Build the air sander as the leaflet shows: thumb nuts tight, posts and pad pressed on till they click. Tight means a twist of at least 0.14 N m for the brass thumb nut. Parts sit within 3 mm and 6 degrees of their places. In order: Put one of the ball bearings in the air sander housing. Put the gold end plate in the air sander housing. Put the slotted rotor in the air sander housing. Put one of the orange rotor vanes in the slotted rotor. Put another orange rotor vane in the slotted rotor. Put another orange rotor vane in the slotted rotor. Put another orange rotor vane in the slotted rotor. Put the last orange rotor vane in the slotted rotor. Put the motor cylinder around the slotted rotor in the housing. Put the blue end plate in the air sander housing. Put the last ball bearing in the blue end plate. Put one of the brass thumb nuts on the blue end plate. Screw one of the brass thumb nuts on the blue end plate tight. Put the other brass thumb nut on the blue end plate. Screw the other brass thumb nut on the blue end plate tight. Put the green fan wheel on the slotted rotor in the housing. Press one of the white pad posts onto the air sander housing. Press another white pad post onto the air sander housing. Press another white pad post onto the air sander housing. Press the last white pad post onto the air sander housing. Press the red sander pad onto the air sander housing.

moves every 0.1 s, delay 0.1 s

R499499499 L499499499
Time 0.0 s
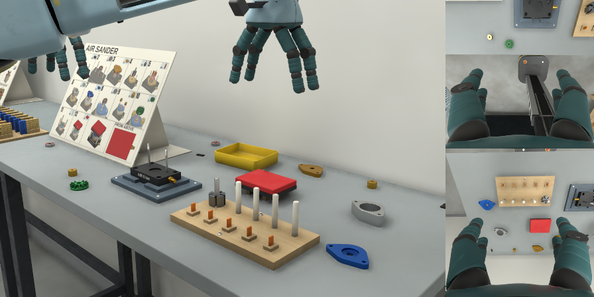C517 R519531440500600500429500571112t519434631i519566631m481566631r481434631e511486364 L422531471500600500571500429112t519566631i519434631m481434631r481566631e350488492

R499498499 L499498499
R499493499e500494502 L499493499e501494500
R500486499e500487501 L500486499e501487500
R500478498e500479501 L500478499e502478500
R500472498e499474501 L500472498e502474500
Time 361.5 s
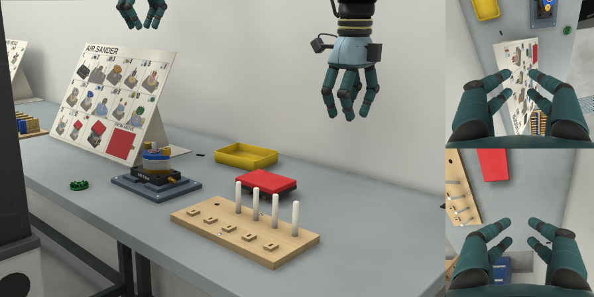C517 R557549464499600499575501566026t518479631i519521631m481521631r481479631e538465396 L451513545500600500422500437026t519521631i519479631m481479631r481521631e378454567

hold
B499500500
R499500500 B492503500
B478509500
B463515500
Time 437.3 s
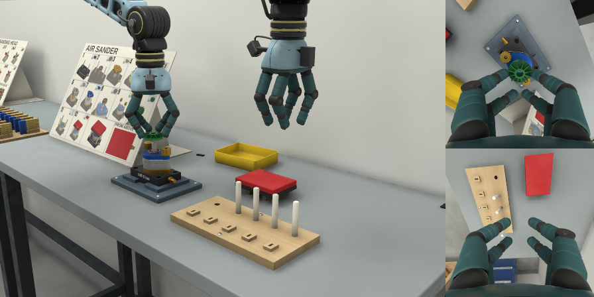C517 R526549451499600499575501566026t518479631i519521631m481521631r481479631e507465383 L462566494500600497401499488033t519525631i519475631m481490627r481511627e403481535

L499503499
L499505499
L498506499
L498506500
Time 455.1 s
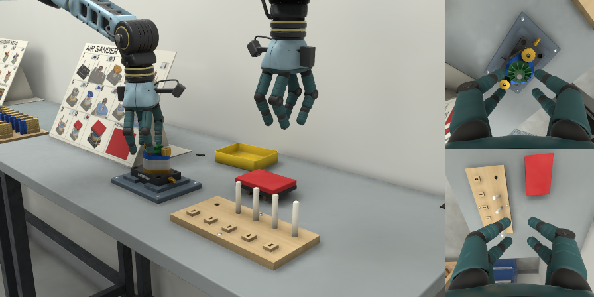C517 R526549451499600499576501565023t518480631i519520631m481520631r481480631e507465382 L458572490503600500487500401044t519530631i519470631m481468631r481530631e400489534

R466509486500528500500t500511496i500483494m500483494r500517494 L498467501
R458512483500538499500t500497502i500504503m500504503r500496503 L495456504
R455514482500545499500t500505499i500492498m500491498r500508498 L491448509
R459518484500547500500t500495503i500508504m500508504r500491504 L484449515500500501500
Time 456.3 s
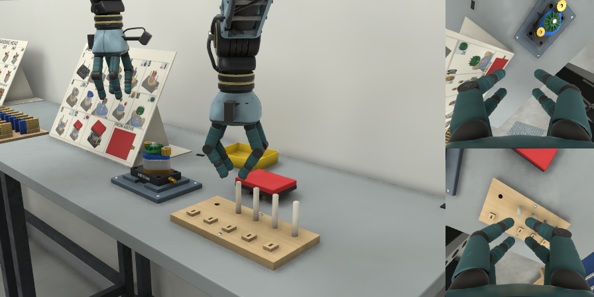C517 R504570442500600500597500474016t518484631i519516631m481516631r481484631e505472379 L435548516502600500487500401044t519530631i519470631m481469631r481530631e367473554

L462502539
R499500499 L471502531
L479501523
L486501515
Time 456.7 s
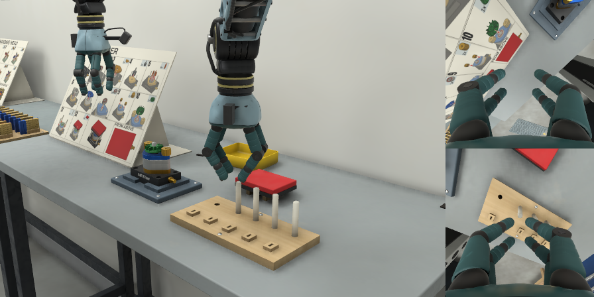C517 R504570442500600500596500474016t518484631i519516631m481516631r481484631e505472379 L423549529501600499486499401044t519530631i519470631m481469631r481530631e353471555

hold
L496500503
hold
hold
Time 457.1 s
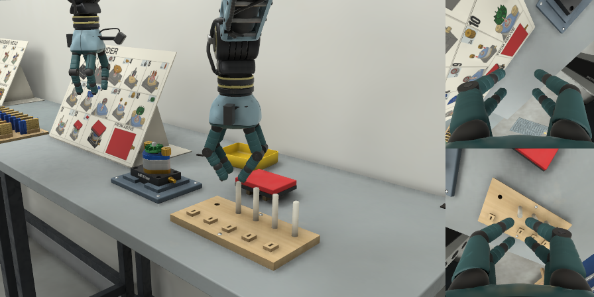C517 R504570442500600500597500474016t518484631i519516631m481516631r481484631e505472379 L420549532500600500486500401044t519530631i519470631m481469631r481530631e351471554

hold
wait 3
R500509500
R500518500
R500523500
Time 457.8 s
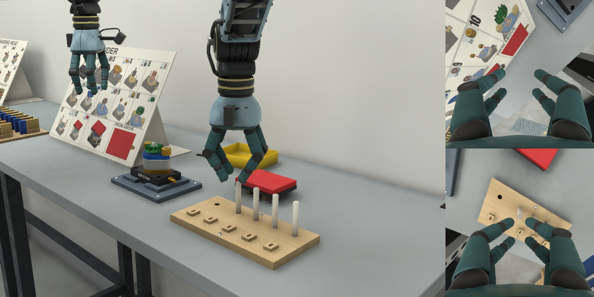C517 R504573442500600500597500474016t518484631i519516631m481516631r481484631e505473380 L420549532500600500487500401044t519530631i519470631m481469631r481530631e351471554

R500520500
R499512500
R499505500
hold
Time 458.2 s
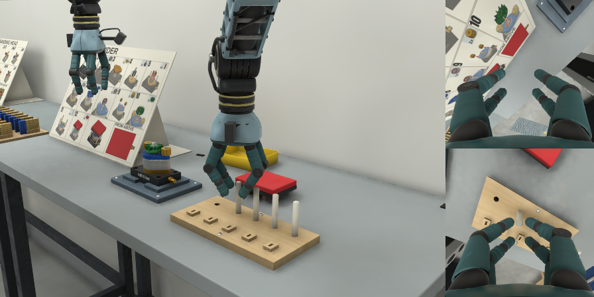C517 R505578442500600500597500474017t518484631i519516631m481516631r481484631e506475382 L421549532500600500487500401044t519530631i519470631m481469631r481530631e351471554

Rt500506500i500495500m500495500r500505500
hold
Rt500506500i500495500
Rt500506500i500495500m500495500r500505500
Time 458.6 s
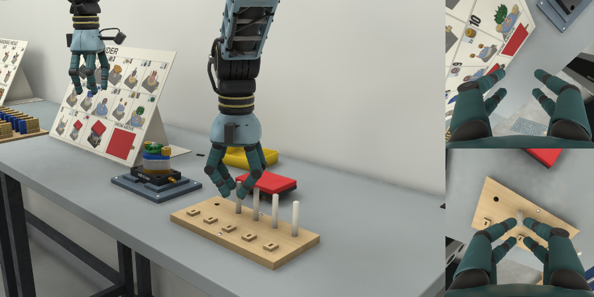C517 R505578442500600500597500474008t518489632i519513631m481512631r481488631e506475382 L420549532500600500487500401044t519530631i519470631m481469631r481530631e351471554

Rt500501499i500499499m500495500r500505500
Ri500499499m500495500r500505500
Ri500499499m500495500r500505500
Rt500503499i500496499m500499499r500501499
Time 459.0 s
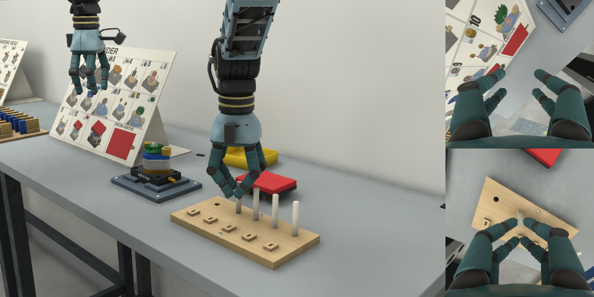C517 R505578442500600500597500474008t518489631i519513631m481507631r481493631e506475382 L420549532500600500487500401044t519530631i519470631m481469631r481530631e351471554

Rt500507498i500491497m500494497r500506497
Rt500510496i500486494m500489494r500511494
Rt500510495i500484493m500487493r500513493
Rt500510496m500488494r500512494
Rt500509496
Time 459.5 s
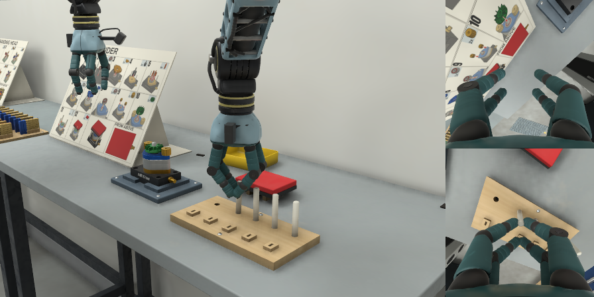C517 R505578442500600500597500474005t518491630i519512631m481506630r481494630e506475382 L420549532500600500487500401044t519530631i519470631m481469631r481530631e351471554

Rt500507497i500486494m500491495r500509495
Rt500504499i500491497m500495498r500505498
Ri500492497m500496498r500504498
hold
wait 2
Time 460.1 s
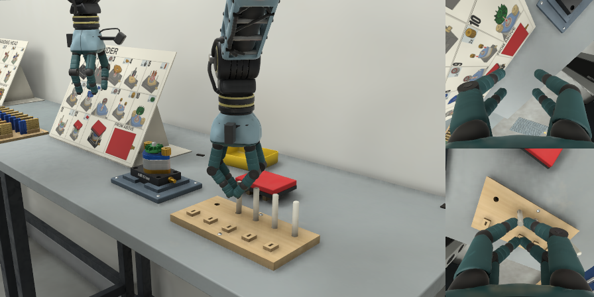C517 R505578442500600500597500474006t518491631i519512631m481506630r481494630e506475382 L420549532500600500487500401044t519530631i519470631m481469631r481530631e351471554

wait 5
Rt500502499i500496499m500498499r500502499
Rt500501500i500501500m500500501r500500501
Rt500498500i500502500m500502500r500498500
Rt500496500i500504500m500504500r500496500
Rt500494500i500505500m500506500r500494500
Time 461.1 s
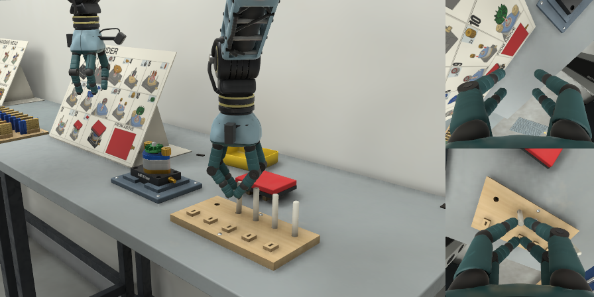C517 R505578442500600500597500474010t518489631i519515632m481508630r481492630e506475382 L420549532500600500487500401044t519530631i519470631m481469631r481530631e351471554

Ri500503499m500506500r500494500
Ri500499500m500505501r500495501
hold
Ri500498500
hold
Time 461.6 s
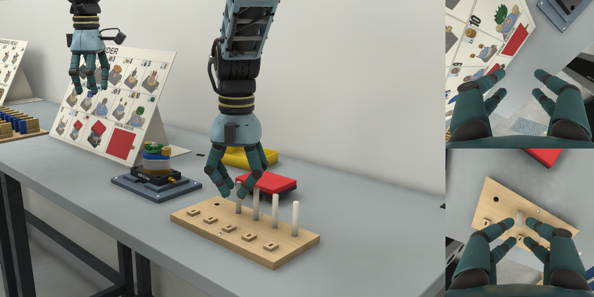C517 R505578442500600500597500474015t518484631i519515631m481515631r481485631e506475382 L420549532500600500487500401044t519530631i519470631m481469631r481530631e351471554

Rm500501500r500499500
R499500501
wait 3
Rt500506500i500495500m500495500r500505500
hold
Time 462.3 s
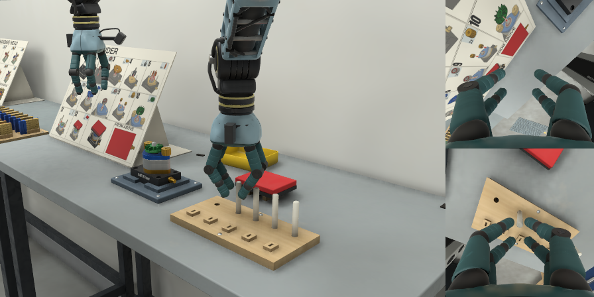C517 R505578443500600500597500474015t518484631i519515631m481515631r481485631e506475383 L421549532500600500487500401044t519530631i519470631m481469631r481530631e351471554

Rt500506500i500495500m500495500r500505500
Rt500504500m500495500r500505500
Rt500501500i500500499m500495500r500505500
Rt500500499m500495500r500505500
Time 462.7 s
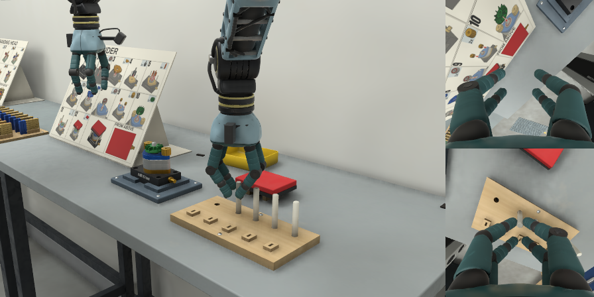C517 R505578443500600500597500474007t518489632i519512632m481509631r481491631e506475383 L420549532500600500487500401044t519530631i519470631m481469631r481530631e351471554

Rt500504498i500495498m500498499r500503499
Rt500508497i500489496m500493496r500507496
Rt500511496i500484494m500488493r500512493
Rt500511495i500483493m500487493r500513493
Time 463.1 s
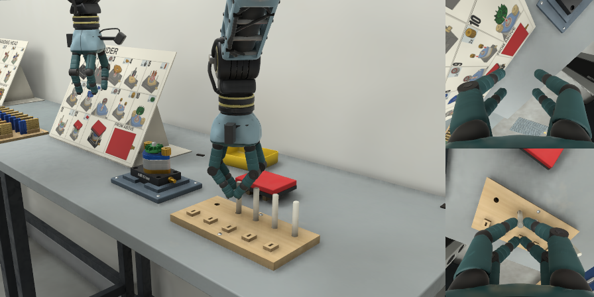C517 R505578443500600500597500474005t518491631i519512631m481506630r481494631e506475383 L421549532500600500487500401044t519530631i519470631m481469631r481530631e351471554

hold
hold
R499492500t500510496
R499483500500499499500
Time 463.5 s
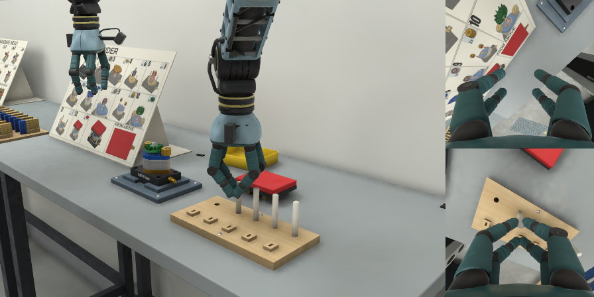C517 R505578443500600500597500474004t518491631i519512631m481506630r481495630e506475383 L420549532500600500487500401044t519530631i519470631m481469631r481530631e351471554

R499471500500493499500
R498463501500487500500
R497461502500481500500
R496462505500477500500
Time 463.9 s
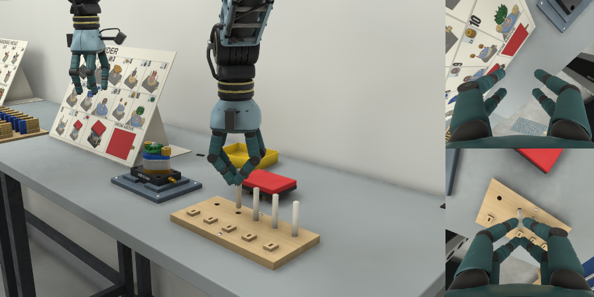C517 R505569443501600500598499482004t518491631i519512631m481506630r481495630e505471378 L421549532500600500487500401044t519530631i519470631m481469631r481530631e351471554

R494466509500475500500
R493469511499474500500
R491474515499475500500
R490478517499475500500e506493513
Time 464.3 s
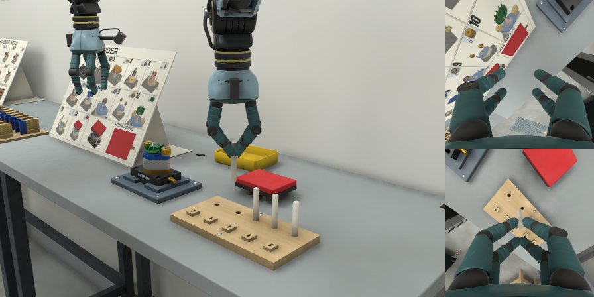C517 R503558446501600500600499509004t518491631i519512631m481506630r481495630e505468377 L420549532500600500487500401044t519530631i519470631m481469631r481530631e351471554

R488484520500475500500e507495518
R487488521500475500500e508495522
R487492522500475500500e507499523
R487495522500475500500e507499524
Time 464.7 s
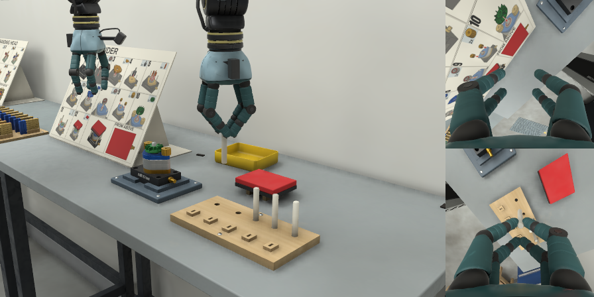C517 R499553452501600500593499537004t518491631i519512631m481506630r481495630e507467383 L420549532500600500487500401044t519530631i519470631m481469631r481530631e351471554

R487496522500475500500
R487497522500475500500
R487496522500475500500
R487496522500475501500
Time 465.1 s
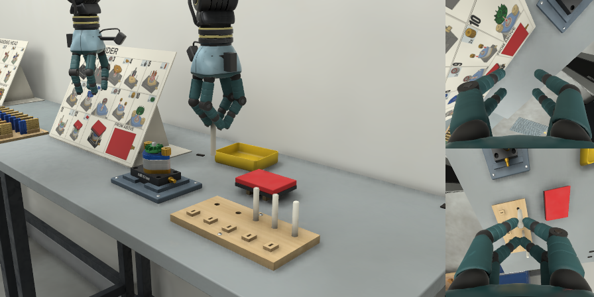C517 R496552460501600500579499562004t518491631i519512631m481506630r481495630e509467391 L420549532500600500487500401044t519530631i519470631m481469631r481530631e351471554

R487497522501475501500
R487497522501475500500
R486497522501475500500
R486496523500475500500
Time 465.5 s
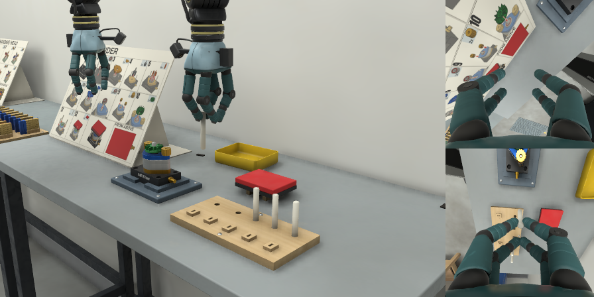C517 R492551467500600500558500581004t518491631i519512631m481506630r481495630e510467399 L420549532500600500487500401044t519530631i519470631m481469631r481530631e351471554

R485496524500475500500
R485496526500475500500
R485497527500475500500
R484500528500475500500
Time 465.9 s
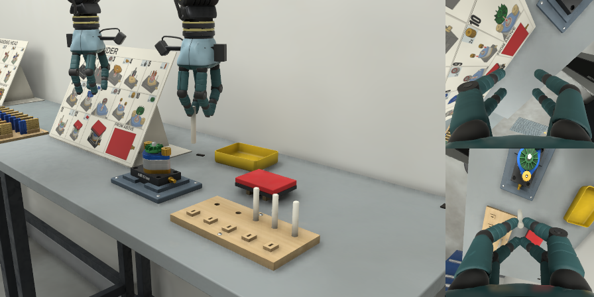C517 R487550475500600500533500594004t518491631i519512631m481506630r481495630e510467409 L420549532500600500487500401044t519530631i519470631m481469631r481530631e351471554

R484506528501476500500
R484513526501478500500
R489524519501482500500
R493533511501488499500e493513522
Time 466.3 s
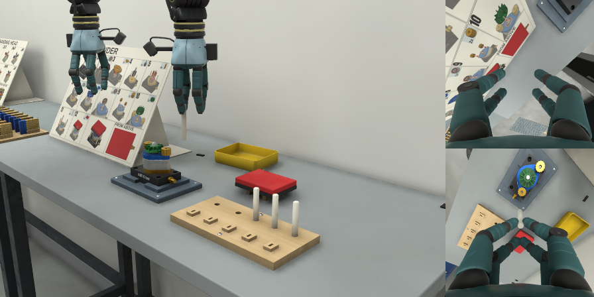C517 R482552485500600500507500600004t518491631i519512631m481506630r481495630e508469419 L420549532500600500487500401044t519530631i519470631m481469631r481530631e351471554

R497538503
R499536500501497500500
R500528498
R500519498
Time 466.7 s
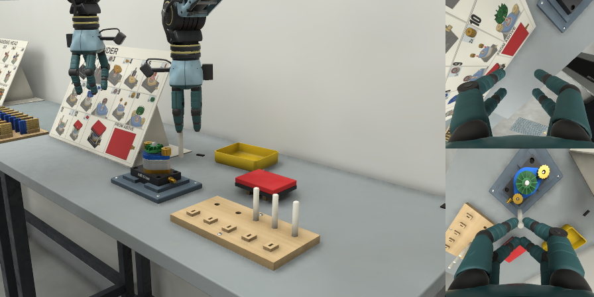C517 R481564487500600500499500600004t518491631i519512631m481506630r481495630e506474423 L420549532500600500487500401044t519530631i519470631m481469631r481530631e351471554

R499510498
hold
R500501499
hold
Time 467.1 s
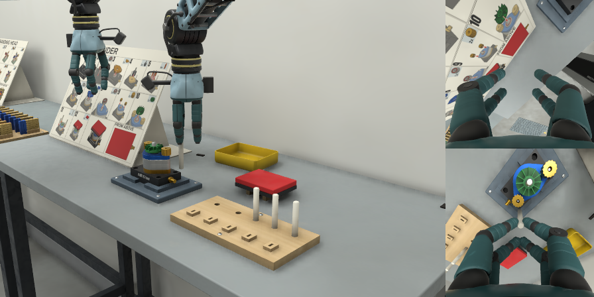C517 R481568486500600501498499600004t518491631i519512631m481506630r481495630e506476424 L420549532500600500487500401044t519530631i519470631m481469631r481530631e351471554

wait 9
R496500498500500499500
R492501498
R489502497501500499500
R489502497501500499500
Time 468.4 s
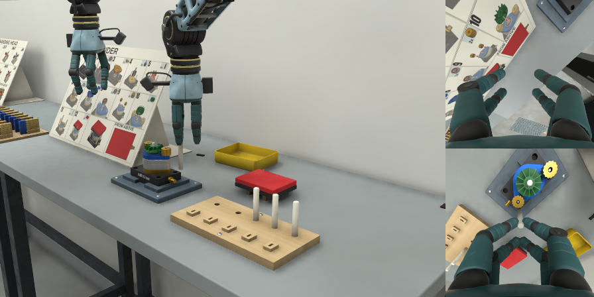C517 R480568486501600501498499600004t518491631i519512631m481506630r481495630e506476424 L420549532500600500487500401044t519530631i519470631m481469631r481530631e351471554

R492501497
R495500498
hold
hold
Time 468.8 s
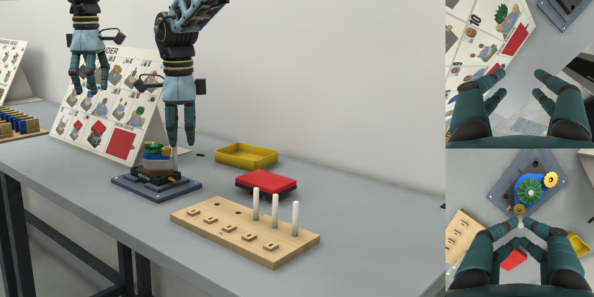C517 R478568486502600501498499600004t518491631i519512631m481506630r481495630e505476424 L420549532500600500487500401044t519530631i519470631m481469631r481530631e351471554

hold
R500501499501500500500
R500503499
R500504499
R500505500501501500500
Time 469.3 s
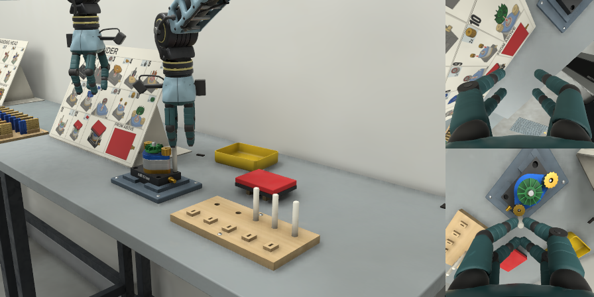C517 R478569486501600502498498600004t518491631i519512631m481506630r481495630e505477424 L420549532500600500487500401044t519530631i519470631m481469631r481530631e351471554

R499505500
R499505499
R499504499
hold
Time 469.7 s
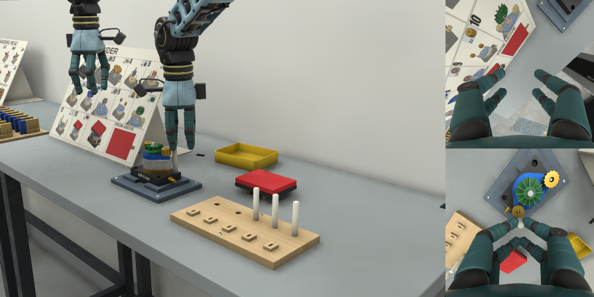C517 R478571486501600503499497600004t518491631i519512631m481506630r481495630e505478424 L420549532500600500487500401044t519530631i519470631m481469631r481530631e351471554

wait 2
Rt500512494i500479489m500484491r500516491
R500501499t500521488i500467479m500472481r500527481
Rt500527483i500459468m500464471r500536471
R499502499i500459468m500464471r500536471
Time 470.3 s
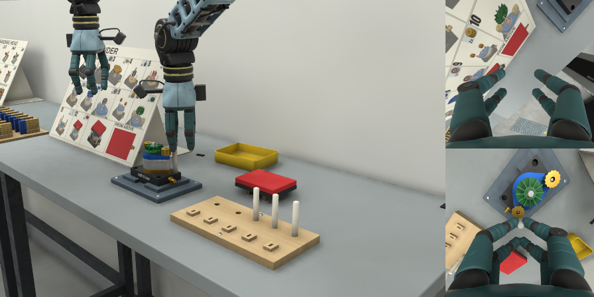C517 R478572486501600503499497600002t518492630i519511631m481505630r481495630e505478425 L420549532500600500487500401044t519530631i519470631m481469631r481530631e351471554

R499502498
R499504498
R500505499r500535470
R500507499
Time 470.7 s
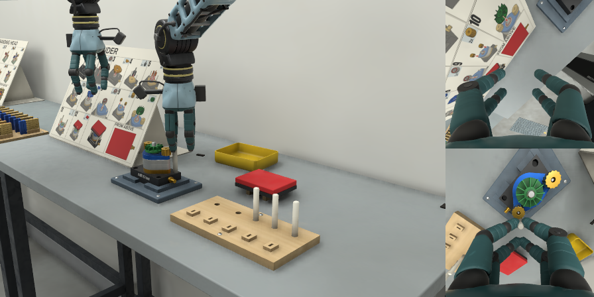C517 R478572486501600503499497600002t518492630i519510631m481505630r481496630e505478425 L420549532500600500487500401044t519530631i519470631m481469631r481530631e351471554

R500508499
R500509498
hold
Rt501527483i500460470r500535471
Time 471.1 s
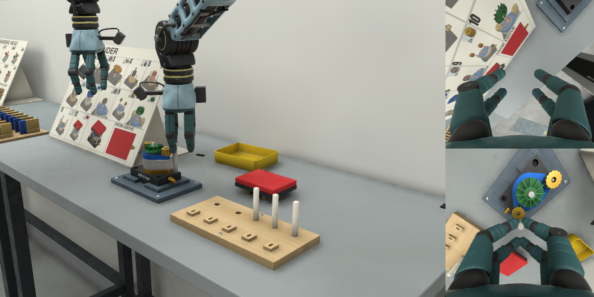C517 R477572486501600503499497600001t518493630i519510630m481505630r481496629e505479425 L420549532500600500487500401044t519530631i519470631m481469631r481530631e351471554

R500507499
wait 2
R500501499
R500497498
R500496498
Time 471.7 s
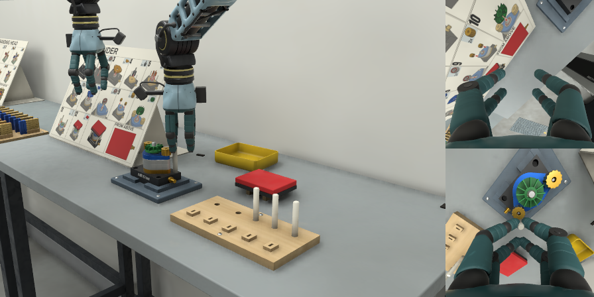C517 R478572486501600503499497600002t518493630i519511631m481505630r481496629e505478424 L420549532500600500487500401044t519530631i519470631m481469631r481530631e351471554

hold
hold
hold
R499499498
